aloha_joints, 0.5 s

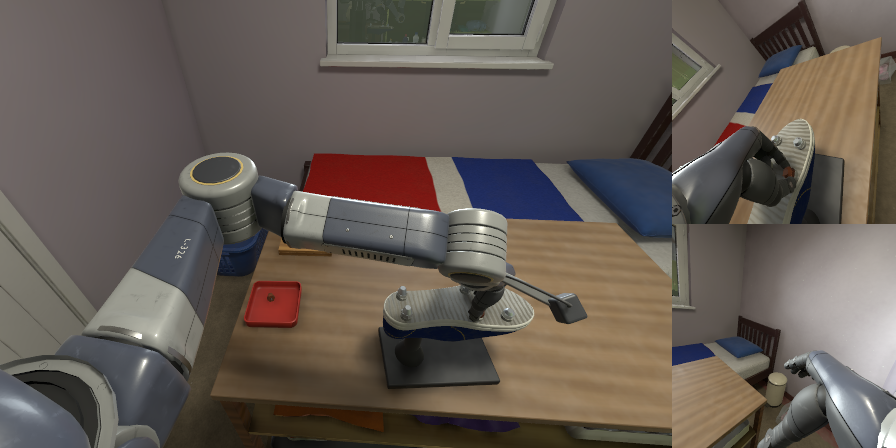R joints 96 53 -11 121 66 -103 29, 302 -502 373, 61 8 -79, 60 -70 39, 96, tips 15 -12 123, 21 106 124, 4 106 125, -13 107 122, -28 104 102. L joints 11 94 -90 92 62 -71 64, 495 -73 195, 0 0 -100, -92 40 1, 4, tips 15 -34 125, 16 -60 126, 7 -45 63, -10 -43 56, -22 -42 51. Torso joints 545. Base. Head 22 39. Camera 112 30 637, 72 29 -63, 37 -93 0
[0.192, 1.643, -1.577, 1.611, 1.077, -1.237, 1.109, 0.04, 0.015, -0.034, 0.125, 0.016, -0.060, 0.126, 0.007, -0.045, 0.063, -0.010, -0.043, 0.056, -0.022, -0.042, 0.051, 1.670, 0.923, -0.184, 2.118, 1.153, -1.796, 0.498, 1.00, 0.015, -0.012, 0.123, 0.021, 0.106, 0.124, 0.004, 0.106, 0.125, -0.013, 0.107, 0.122, -0.028, 0.104, 0.102, 0.545, 0.000, 0.000, 0.000, 0.378, 0.683]

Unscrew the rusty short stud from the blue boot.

[-0.196, 1.679, -1.651, 1.253, 1.133, -1.844, 2.034, 0.00, 0.016, -0.047, 0.120, 0.018, -0.046, 0.121, 0.007, -0.044, 0.063, -0.010, -0.042, 0.056, -0.021, -0.041, 0.052, 1.669, 0.927, -0.183, 2.118, 1.155, -1.797, 0.502, 1.00, 0.015, -0.012, 0.123, 0.021, 0.106, 0.124, 0.004, 0.106, 0.125, -0.013, 0.107, 0.122, -0.028, 0.104, 0.102, 0.544, 0.000, 0.000, 0.000, 0.378, 0.683]
